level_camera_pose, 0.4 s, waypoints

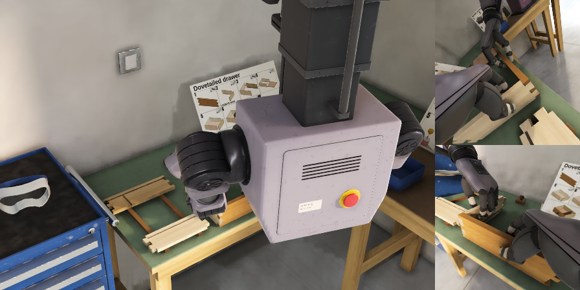R 118 1224 1519, -37 90 -24, -70 -10 70, 14, tips 15 32 124, 22 63 125, 5 60 126, -12 58 121, -30 55 109. L -13 1222 1490, 2 100 1, -88 2 -48, 13, tips 14 -31 124, 21 -59 125, 5 -58 125, -12 -56 122, -30 -55 109. Base. Camera 1281, 0 55 83, 100 -1 0
R530806630463590476430490570014t500500500i500500500m500500500r500500500l500500500 L497805623502600501412502452013t500500500i500500500m500500500r500500500l500500500 B500500500

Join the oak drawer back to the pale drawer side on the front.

R530806630463590476430490570033t500491500i501508500m500510499r499512500l497516500 L497805623502600501412502452033t500508500i501489500m500489500r499486500l496484500
